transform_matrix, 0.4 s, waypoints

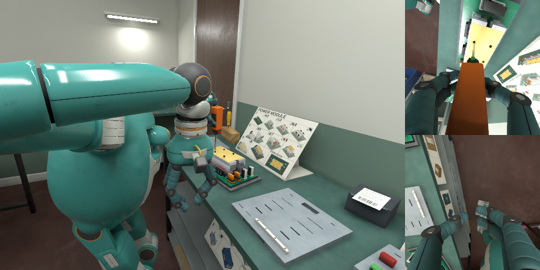R 270 -397 222, 0 1 -100, -97 -25 0, 14, tips 0 -16 145, 12 14 146, -12 15 146. L 403 153 248, 30 -38 -87, 76 65 -2, 36, tips 0 25 144, 12 -28 147, -12 -28 147. Base. Camera 261 -755 482, 8 95 -31, 100 -8 2
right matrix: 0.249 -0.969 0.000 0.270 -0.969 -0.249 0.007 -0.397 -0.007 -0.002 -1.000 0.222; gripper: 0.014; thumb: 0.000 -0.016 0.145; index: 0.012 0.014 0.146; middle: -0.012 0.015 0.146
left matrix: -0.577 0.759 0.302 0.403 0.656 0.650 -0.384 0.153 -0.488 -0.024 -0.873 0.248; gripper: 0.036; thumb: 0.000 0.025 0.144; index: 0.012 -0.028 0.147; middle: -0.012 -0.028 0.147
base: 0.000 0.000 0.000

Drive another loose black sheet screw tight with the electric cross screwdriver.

right matrix: 0.248 -0.969 -0.002 0.270 -0.969 -0.248 0.007 -0.397 -0.008 0.000 -1.000 0.221
left matrix: -0.573 0.763 0.298 0.405 0.659 0.646 -0.385 0.149 -0.487 -0.024 -0.873 0.254; gripper: 0.020; thumb: 0.000 -0.004 0.132; index: 0.012 -0.001 0.137; middle: -0.012 -0.001 0.137
